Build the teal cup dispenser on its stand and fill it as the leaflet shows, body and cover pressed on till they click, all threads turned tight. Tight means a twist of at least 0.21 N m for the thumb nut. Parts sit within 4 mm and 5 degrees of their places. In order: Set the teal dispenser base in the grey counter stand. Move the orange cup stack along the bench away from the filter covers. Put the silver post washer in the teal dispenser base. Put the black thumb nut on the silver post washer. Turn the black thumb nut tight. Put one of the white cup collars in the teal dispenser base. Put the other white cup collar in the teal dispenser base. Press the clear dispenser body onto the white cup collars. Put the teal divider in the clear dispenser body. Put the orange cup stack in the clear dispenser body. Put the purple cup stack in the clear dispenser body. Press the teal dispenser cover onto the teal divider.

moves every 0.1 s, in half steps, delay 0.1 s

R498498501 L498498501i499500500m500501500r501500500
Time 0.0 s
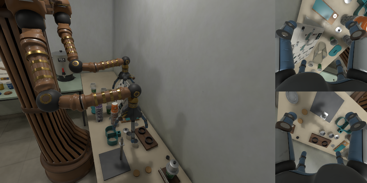C530 R503660405500600500484500599195t500390679i609500679m500609679r391500679e403595375 L479658536500600500516500401195t500610679i610500679m500390679r390500679e384595494

R498488501 L492494498t500494500i494500500m500506500r506500500
R498474501 L484484496t500488500i488500500m500512500r512500500
R498450501 L471468491t500489500i488500500m500512500r512500500
R496422501 L457452484t500492500i489500500m500511500r511500500
R495398503 L444438477t500494500i489500500m500511500r511500500e470474454
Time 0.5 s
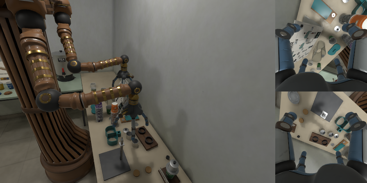C530 R503653405500600500484500599195t500390679i609500679m500609679r391500679e404594374 L475653534500600500516500401175t500598679i597500679m500403679r403500679e381595492

R498384501 L435428472t500495500i489500500m500511500r511500500e472438426
R498390501e532442468 L436432473t500494500i496500500m500504500r504500500e476416416
R498408501e531426456 L446446477t500493500i497500500m500503500r503500500e482414426
R500434502e524432460 L460464485t500500501i493500500m500506500r507500500e490430446
R500462502e516452475 L473478492t500488501i474500499m500526499r526500499e496452466
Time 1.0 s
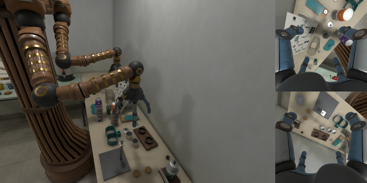C530 R503626405501600500484501599195t500390679i609500679m500609679r391500679e409581365 L460637527501600500516499401154t500588679i586500679m500414679r414500679e372581474

R499482504e507474487 L484490496t500498500i500500499m500500499r500500499e498474483
Re503490495 Lt500498499i507500500m500493500r493500500e501490494
Li513500500r487500500
hold
R496498501
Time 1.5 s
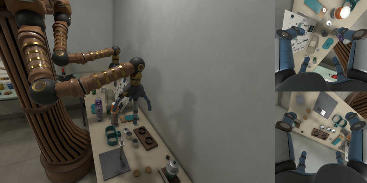C530 R503623405500600500484500599195t500390679i609500679m500609679r391500679e411575362 L458635526500600500516500401149t500585679i583500679m500416679r417500679e370574469

hold
L495498503
R495496505
R493496504 L495498505
L495498503
hold
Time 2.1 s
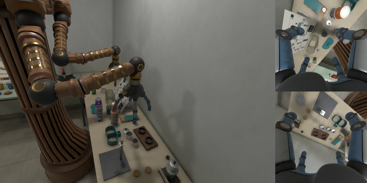C530 R503623405500600500484500599195t500390679i609500679m500609679r391500679e411575362 L457635526500600500516500401149t500585679i584500679m500416679r416500679e370574469

hold
hold
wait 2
L499498504
L501498506499498498500
L501498506499496496500e503506505
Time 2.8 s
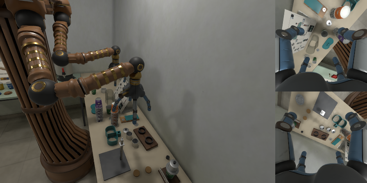C530 R502623405500600500484500599195t500390679i609500679m500609679r391500679e411575362 L457635526500600500516500401149t500585679i584500679m500416679r416500679e370574469

L501498506e501510506
L503498507499496498500e504510509
L504498509499494496500e504510509
L504498511499496496500e504512509
L506496510499496496500e504512509
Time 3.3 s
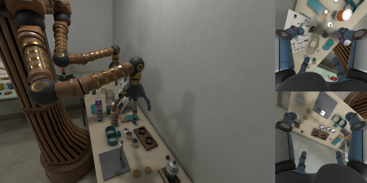C530 R502623405500600500484500599195t500390679i609500679m500609679r391500679e411575362 L459635528503600500520499402149t500585679i584500679m500416679r416500679e370577471

L508496510497494493500e504514509
L507496512497492493500e504516511
L507496514497492493500e503518513
L507494514497492493500e503516513
L507494512497492493500e503518515
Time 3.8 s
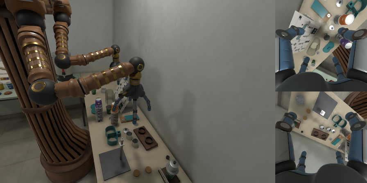C530 R503623405500600500484500599195t500390679i609500679m500609679r391500679e411575362 L462634531509600498527496404149t500585679i584500679m500416679r416500679e371581474

L509494512498492491500e502520517
L511494515496492491500e502522517
L511492515496492491500e504524519
L511490515496492491500e501524521
L511490515496492489500e501524521
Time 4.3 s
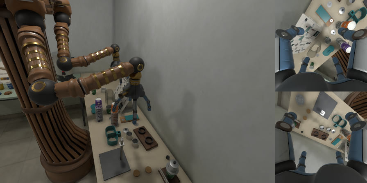C530 R502623405500600500484500599195t500390679i609500679m500609679r391500679e411575362 L466632534516599497534491406149t500585679i584500679m500416679r416500679e371587478

L510490517494492488500e501526523
L511488515494492488500e502528525
L511486515494492488500e502526527
L511486515494492488500e499528529
L509484512494492488500e499528529
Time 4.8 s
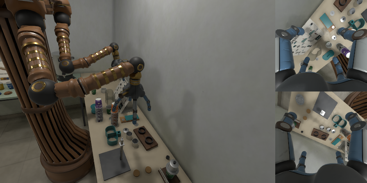C530 R502623405500600500484500599195t500390679i609500679m500609679r391500679e411575362 L470629537526596494540484410149t500585679i584500679m500416679r416500679e370594485

L509484512492492490500e501530531
L509484512492494490500e501530533
L508482510493494488500e496528534
L506482510493494488500e496530536
L504480507491494488500e497530538
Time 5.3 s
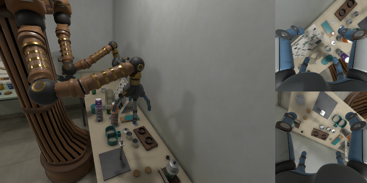C530 R503623405500600500484500599195t500390679i609500679m500609679r391500679e411575362 L473625539535593491544475413149t500585679i584500679m500416679r416500679e369602493

L503480507490496489500e497530538
L501480504490496489500e497530540
L500480502490498489500e494530542
L498480501490500489500e494528544
L494478499490500491500e493528546
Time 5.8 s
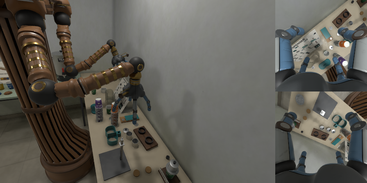C530 R502623405500600500484500599195t500390679i609500679m500609679r391500679e411575361 L475619540545588485544463418149t500585679i584500679m500416679r416500679e367611504

L491480496487500493500e493528548
L487480493487502493500e491528549
L483480492487502493500e488526551
L482480490489504495500e488524551
L478482489489506495500e490524553
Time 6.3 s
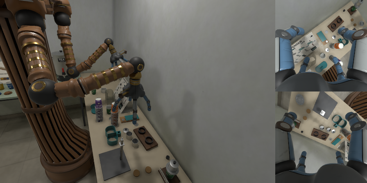C530 R502623405500600500484500599195t500390679i609500679m500609679r391500679e411575362 L473613537551583476541452422149t500585679i584500679m500416679r416500679e364619518

L472482487486508497500e489524555
L468482486486508497500e489522557
L466480486488510499500e489520557
L462480485488514499500e493516558
L467478490490516498500e496512551
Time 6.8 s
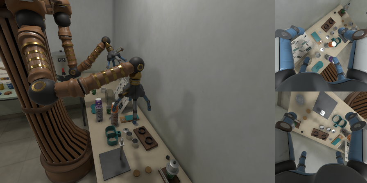C530 R502623405500600500484500599195t500390679i609500679m500609679r391500679e411575362 L465608533550579464534444425149t500585679i584500679m500416679r416500679e360626534

L478478497493514494500e504506534
L489478502496512493500e510502519
L497476505496512491500e516498510
L502476509498512491500e519496506
L506476512500510490500e521496505
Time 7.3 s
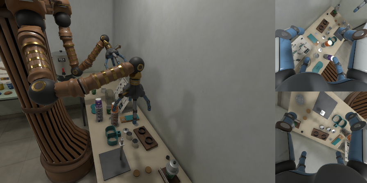C530 R503623405500600500484500599195t500390679i609500679m500609679r391500679e411575361 L462602532550574455521439424149t500585679i584500679m500416679r416500679e360628544

L509474514501508488500e521496505
L510472517501508488500e523496505
L510472517501508488500e523494505
L508474518503508488500e521494507
L508474518503508486500e521496509
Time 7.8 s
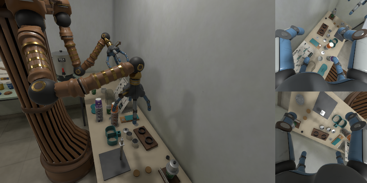C530 R503623405500600500484500599195t500390679i609500679m500609679r391500679e411575361 L465595535553570452509439421149t500585679i584500679m500416679r416500679e365627546

L508472520503508486500e522496511
L507472522505508487500e524494512
L507472522505508487500e522494513
L507472522505508487500e521496515
L507472524505508487500e521496517
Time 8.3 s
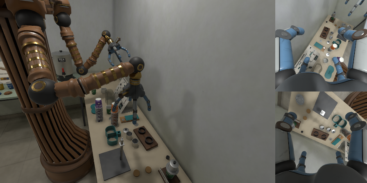C530 R503623405500600500484500599195t500390679i609500679m500609679r391500679e411575361 L468587540558565451495443418149t500585679i584500679m500416679r416500679e371625549

L504474526505508487500e520496519
L504474526505508487500e518496519
L504474526508508485500e518494521
L504474528508508485500e517494523
L502474527507508487500e517494524
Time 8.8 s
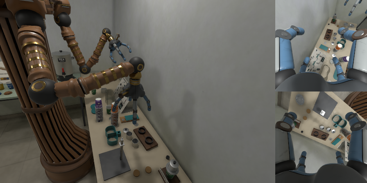C530 R503623405500600500484500599195t500390679i609500679m500609679r391500679e410575361 L471580546562561450482450415149t500585679i584500679m500416679r416500679e376624555

L499476529509506488500e517494524
L499476529509508488500e516494526
L498476528509508488500e516494528
L497478530509508488500e514494530
L497480532511508488500e512496529
